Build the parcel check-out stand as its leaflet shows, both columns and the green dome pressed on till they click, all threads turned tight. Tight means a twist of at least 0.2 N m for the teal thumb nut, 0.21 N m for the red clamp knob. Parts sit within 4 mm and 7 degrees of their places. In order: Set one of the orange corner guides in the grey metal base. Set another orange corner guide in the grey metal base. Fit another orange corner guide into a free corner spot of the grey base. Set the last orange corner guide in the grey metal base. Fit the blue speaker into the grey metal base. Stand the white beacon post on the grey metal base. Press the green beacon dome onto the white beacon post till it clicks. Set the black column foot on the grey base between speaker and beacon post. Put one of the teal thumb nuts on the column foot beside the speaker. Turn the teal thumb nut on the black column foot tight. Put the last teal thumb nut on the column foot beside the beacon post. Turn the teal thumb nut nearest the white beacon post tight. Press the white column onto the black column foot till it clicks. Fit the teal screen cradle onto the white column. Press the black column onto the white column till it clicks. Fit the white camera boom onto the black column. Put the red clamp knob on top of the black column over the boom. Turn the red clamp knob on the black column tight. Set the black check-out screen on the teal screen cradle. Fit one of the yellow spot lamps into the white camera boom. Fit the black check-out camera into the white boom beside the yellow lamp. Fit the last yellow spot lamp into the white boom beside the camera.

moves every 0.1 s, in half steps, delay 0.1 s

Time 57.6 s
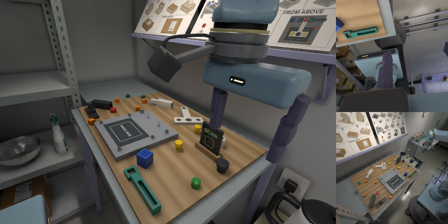C526 R521533301499600500559500420072e443466282

hold
B500500503
B500500513
B500500525
B500500538
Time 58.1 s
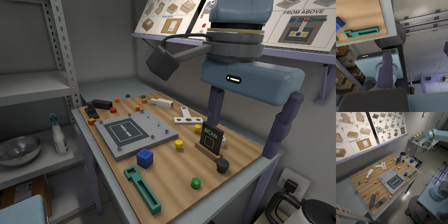C526 R520533304499600500561500421072e443466282

B500500549
B500500559
B500500566
B500500570
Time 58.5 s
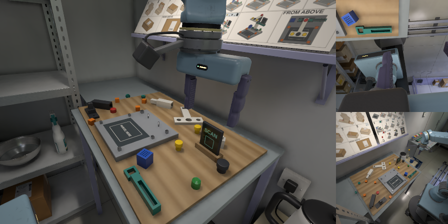C526 R511533320499600500573500432072e439466286

B500500575
B500500577
B500500576
B500500573
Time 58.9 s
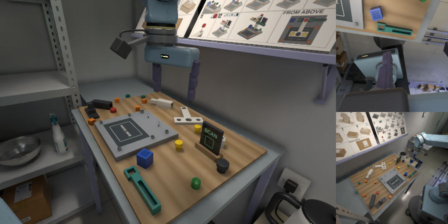C526 R497533339499600499585500447072e433466292

B500500569
B500500560
B500500552
B500500541
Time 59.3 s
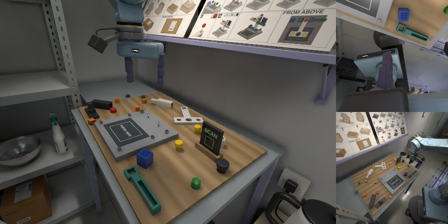C526 R477533357500600499595500468072e426466296

B500500531
B500500518
hold
hold
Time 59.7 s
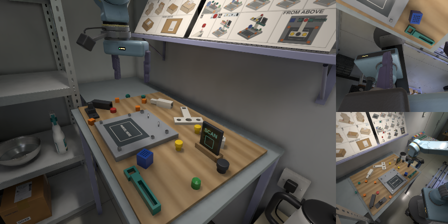C526 R469533362500600499597500476072e422466297

R492508506500494500500 B500500500
R483518513500486500460
R466536527500474500460
R451552541500464500462
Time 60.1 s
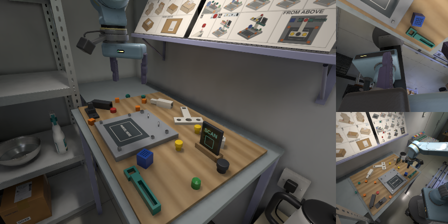C526 R467536364500600499599500483065e422466298

R437564551500454500500
R431574557500448500500
R428578560500444500500
R426578560500444500500
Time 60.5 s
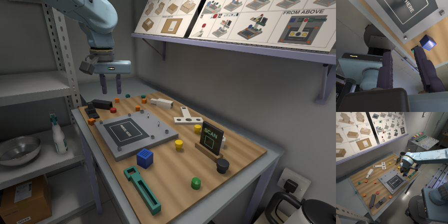C526 R453551375500600499598500519032e421468306

R426576558500446500500
R426576560502444501500
R425576562502444501500
R430574559500446500500
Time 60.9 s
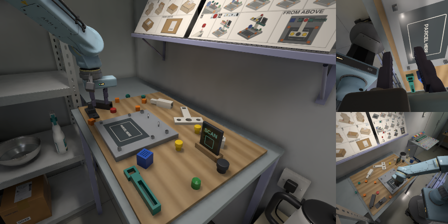C526 R437568388500600499582501557032e419473319

R434570554500450500500
R445560545502458501500
R462540532502470501500
R479522520502482501500
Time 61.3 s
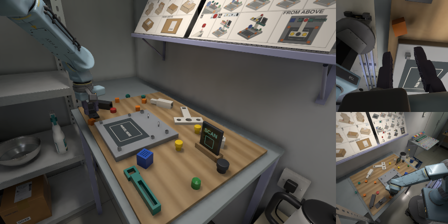C526 R424582399500600499557501582032e416481333

R489510509
R497502503500498500500
hold
hold
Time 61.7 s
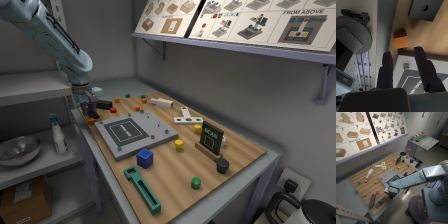C526 R422584401500600499552501585032e416483336

R502522501
R503544503
R503550503
R502540501
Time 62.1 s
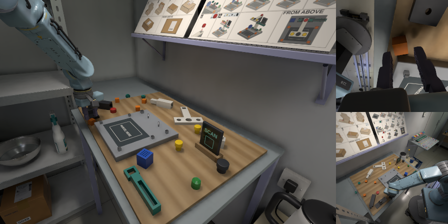C526 R423590401500600499552501585032e416485338

R502528501
R503516503
R501508503
hold
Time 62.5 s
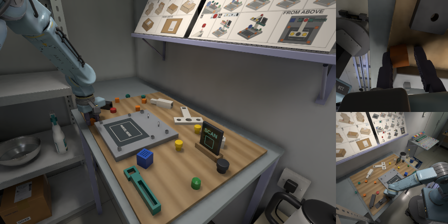C526 R423595401500600499553501585032e417488342

hold
R500498500500500500469
hold
hold
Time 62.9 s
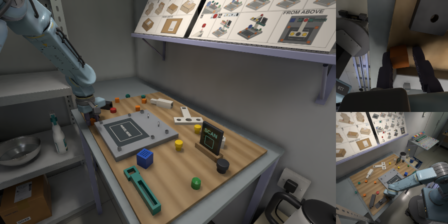C526 R423595401500600499553501585025e417488342

hold
hold
hold
hold
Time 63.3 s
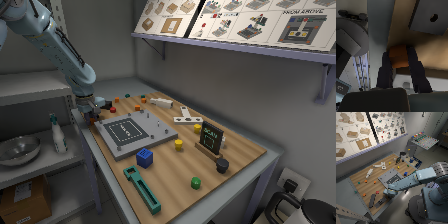C526 R423595401500600499553501585022e417488342

hold
R500492500
R503482499500504500500
R513462494500514500500
R523450489500526500500
